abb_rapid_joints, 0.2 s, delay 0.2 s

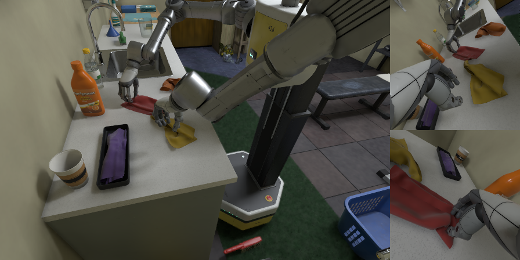R joints 72 61 -91 102 75 -27 13, 686 -198 940, 1 2 -100, 64 77 2, 32, tips 15 27 134, 25 75 136, 6 75 135, -11 75 131. L joints 111 70 -140 122 20 2 71, 558 185 1044, 3 -5 -100, -48 87 -6, 30, tips 15 -27 134, 25 -73 135, 6 -74 135, -11 -74 131. Torso joints 787. Base. Camera 641 734 1505, -23 -72 -66, -96 28 3
T_ROB_R: MoveAbsJ [72.2,61.0,-91.0,101.7,75.3,-27.1,12.6], vmax, fine, tool0;
T_ROB_R: g_MoveTo 31.9;
T_ROB_R: Set_thumb [14.6,26.6,134.5];
T_ROB_R: Set_index [25.1,74.9,135.8];
T_ROB_R: Set_middle [6.3,74.5,135.4];
T_ROB_R: Set_ring [-11.4,75.3,131.3];
T_ROB_L: MoveAbsJ [110.6,70.4,-140.5,122.1,19.7,1.6,71.1], vmax, fine, tool0;
T_ROB_L: g_MoveTo 30.3;
T_ROB_L: Set_thumb [14.8,-27.3,133.7];
T_ROB_L: Set_index [25.1,-73.5,135.4];
T_ROB_L: Set_middle [6.2,-74.2,135.2];
T_ROB_L: Set_ring [-11.4,-74.3,131.3];
Set_torso [786.6];
Set_base [0.0,0.0,0.0];

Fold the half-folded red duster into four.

T_ROB_R: MoveAbsJ [71.6,60.7,-91.0,101.3,74.6,-26.8,12.9], vmax, fine, tool0;
T_ROB_R: g_MoveTo 32.0;
T_ROB_R: Set_thumb [14.7,26.4,134.5];
T_ROB_R: Set_index [25.1,75.0,135.8];
T_ROB_R: Set_middle [6.3,73.8,135.6];
T_ROB_L: MoveAbsJ [110.6,70.4,-140.7,121.8,19.6,2.1,70.8], vmax, fine, tool0;
T_ROB_L: g_MoveTo 30.2;
T_ROB_L: Set_thumb [15.0,-26.8,133.9];
T_ROB_L: Set_ring [-11.4,-74.3,131.5];
